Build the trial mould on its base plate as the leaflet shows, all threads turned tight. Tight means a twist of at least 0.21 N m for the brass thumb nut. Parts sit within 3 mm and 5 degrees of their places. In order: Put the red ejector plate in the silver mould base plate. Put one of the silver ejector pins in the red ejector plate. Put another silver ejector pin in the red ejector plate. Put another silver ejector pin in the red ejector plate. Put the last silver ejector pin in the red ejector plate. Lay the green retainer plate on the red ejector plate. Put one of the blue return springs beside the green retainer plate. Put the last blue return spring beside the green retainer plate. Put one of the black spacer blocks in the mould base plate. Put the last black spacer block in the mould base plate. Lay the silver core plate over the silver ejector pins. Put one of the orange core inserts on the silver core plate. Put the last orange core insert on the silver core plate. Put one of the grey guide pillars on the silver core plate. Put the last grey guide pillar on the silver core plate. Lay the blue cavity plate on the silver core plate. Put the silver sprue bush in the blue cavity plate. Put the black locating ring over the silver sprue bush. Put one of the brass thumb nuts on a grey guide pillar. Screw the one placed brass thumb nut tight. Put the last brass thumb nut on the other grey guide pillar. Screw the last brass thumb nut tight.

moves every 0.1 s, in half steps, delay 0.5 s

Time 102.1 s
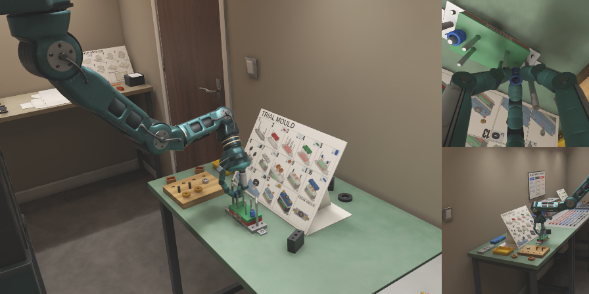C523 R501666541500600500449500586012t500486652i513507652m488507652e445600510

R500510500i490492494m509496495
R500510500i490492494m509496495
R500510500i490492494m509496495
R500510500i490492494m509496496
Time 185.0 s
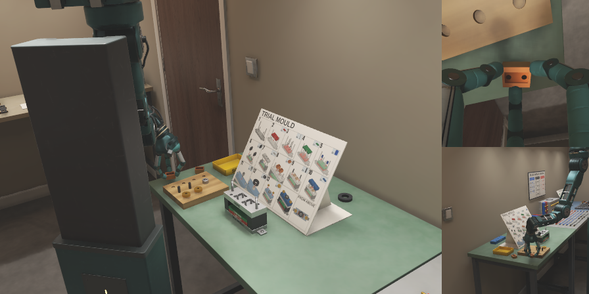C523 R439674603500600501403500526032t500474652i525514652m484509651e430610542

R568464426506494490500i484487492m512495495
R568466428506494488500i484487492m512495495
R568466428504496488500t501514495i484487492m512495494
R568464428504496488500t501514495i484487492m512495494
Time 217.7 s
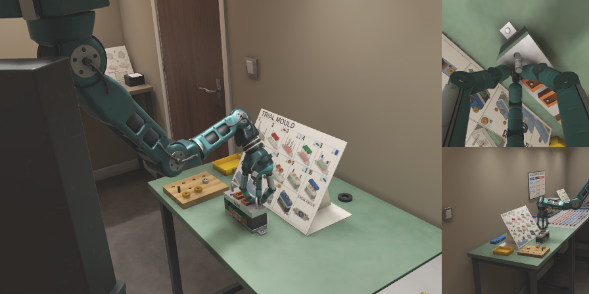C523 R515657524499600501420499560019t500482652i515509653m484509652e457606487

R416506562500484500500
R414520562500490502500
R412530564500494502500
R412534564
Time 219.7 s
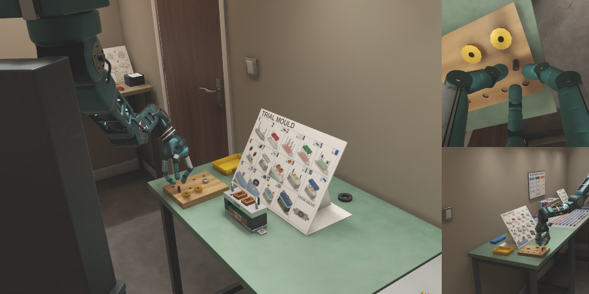C523 R450666572500600501405500532022t500481653i516509653m483510652e428596513

R502524500
R500524500
R498520500
R500514500
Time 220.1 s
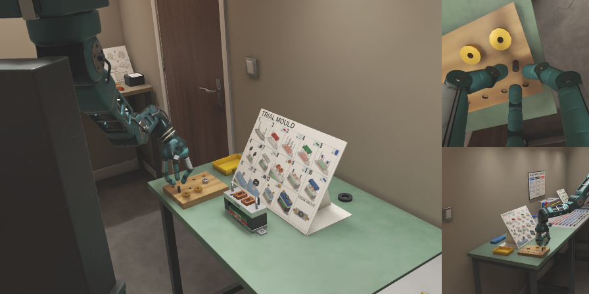C523 R450668573500600500405500532022t500481653i516509653m483510652e428595514

R500508500
R500504500
hold
hold
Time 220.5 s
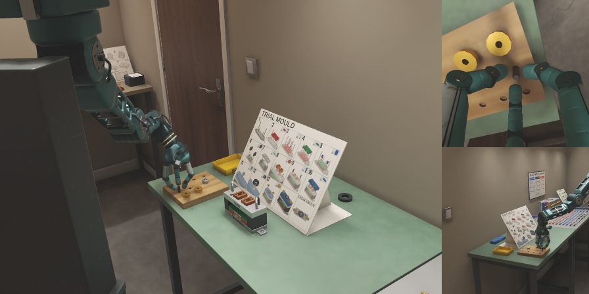C523 R450673572499600500405500532022t500481653i516509653m483510652e429593516

Rt500503500i497498500m502499500
Rt500505500i495497500m504498500
Rt500505500
Rt500505500i495497500m504498500
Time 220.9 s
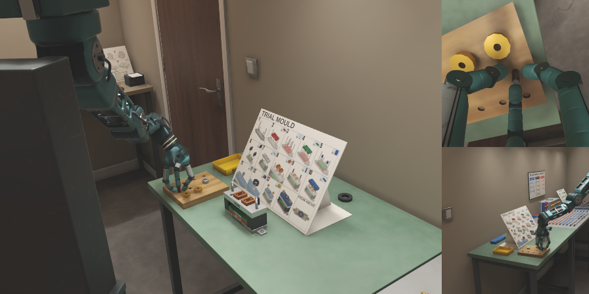C523 R450674573500600500405500532022t500481653i516509653m483510652e429592517

Rt500505500i495497500m504498500
Rt500505500i495497500m504498500
Rt500505500i495497500m505497500
Rt500503498i495497497m504498498
Rt500506496i490494493m509495494
Rt500510493i485492489m514492490
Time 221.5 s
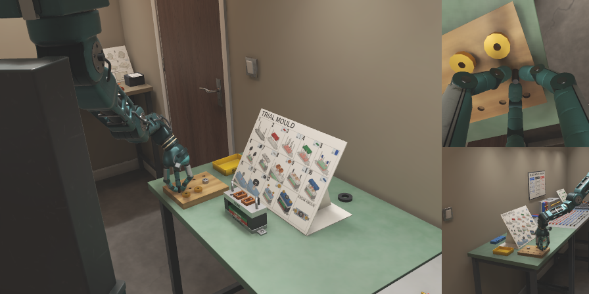C523 R450674573500600500405500532009t500488653i510506653m488507653e429592517

hold
R500494500i487492491
R500486500
R500478500
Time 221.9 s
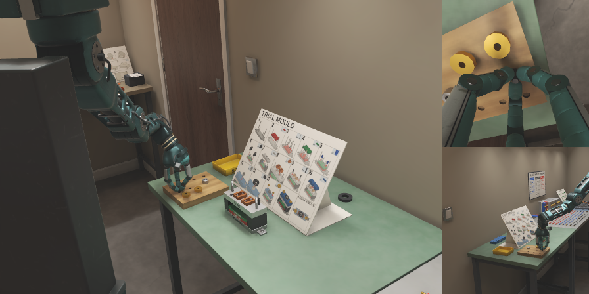C523 R450674572500600500405500532006t500489653i509505653m489506653e429592517

R500474500
R500476500
R500482500
hold
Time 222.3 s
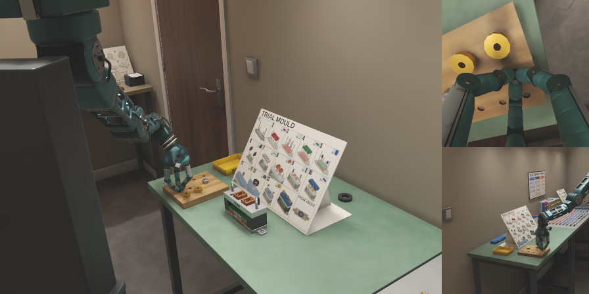C523 R450673573500600500405500532005t500490652i508505652m489506652e429593516

hold
hold
R508482496500496500500
R520468488500494500500
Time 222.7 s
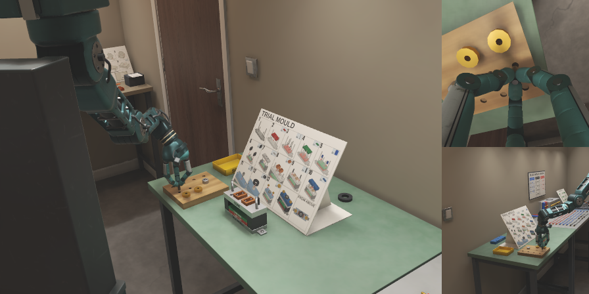C523 R450668573500600500405500532005t500490651i508505652m489506652e428595514

R544466470500486500500
R566472454500478500500
R578476446502476500500
R580476446502476500500
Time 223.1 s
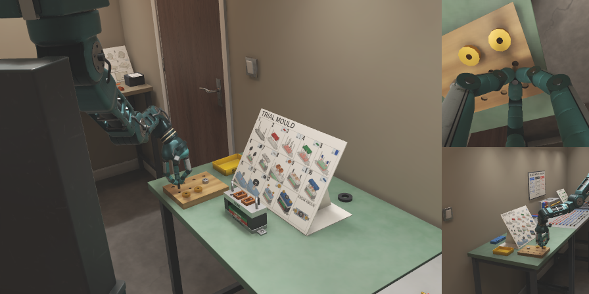C523 R450666572500600500405500531005t500490651i508505652m489506652e429596513

R580476448502476500500
R578476448500474500500
R578476448500474500500
R578476448502476500500
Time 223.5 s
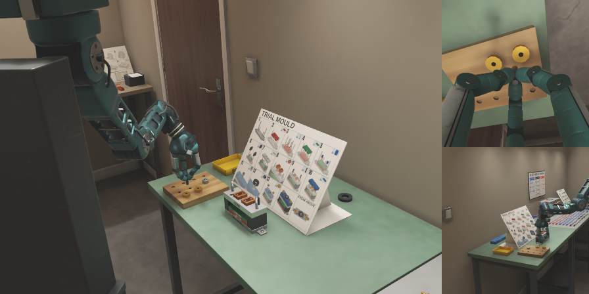C523 R465659562499600501401499515005t500490651i508505652m489506652e433605502

R576478448502476498500
R570482452500478498500
R554494464500482500500
R536506478500488500500
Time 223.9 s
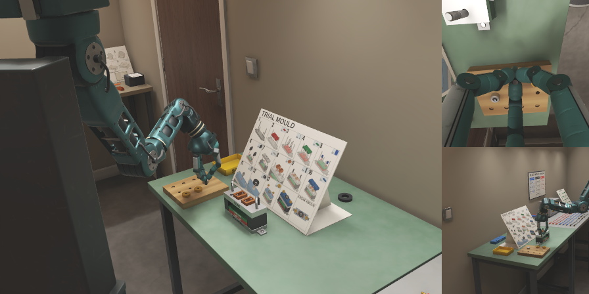C523 R482654551499600501400499496005t500490651i508505652m489506652e439610491

R516512488
R504512496
hold
hold
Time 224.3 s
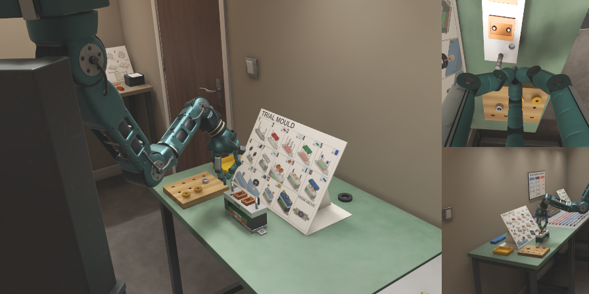C523 R496651541499600502402499482005t500490651i508505652m489506652e444612484

hold
hold
R500500500
R500502498
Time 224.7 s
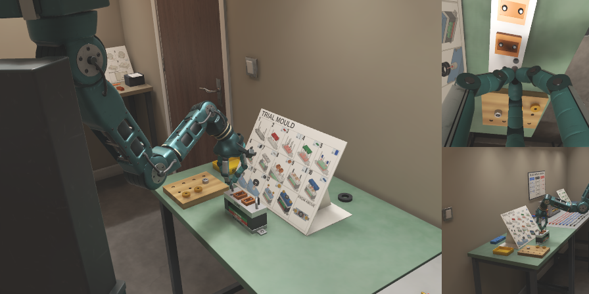C523 R497653540499600502402499481005t500490651i508505652m489506652e444612483

R502504496502500500500
R502506498
R500508500
R498510500
R500512500
R500512500
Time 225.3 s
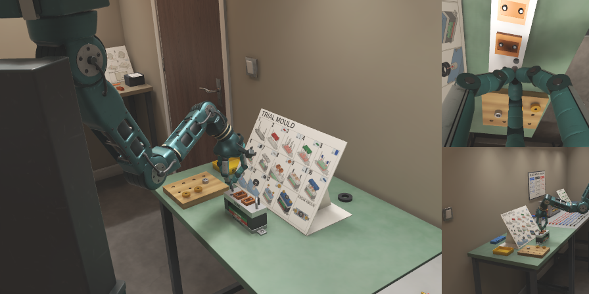C523 R497653540499600502402499481005t500490651i508505652m489506652e444613483

R500510500
R500510500
R500510500
R500510500
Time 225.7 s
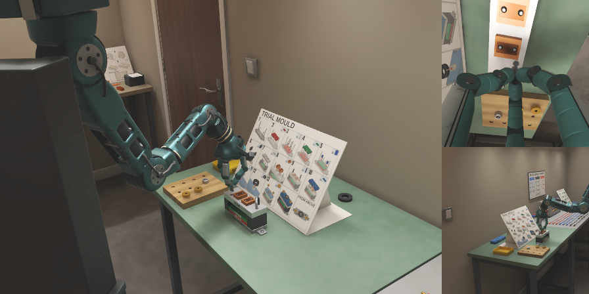C523 R497655540499600503402499481005t500490651i508505652m489506652e444613482

R500512500
R498512500
R498516498
R500520498t500508496i487493492m513492492
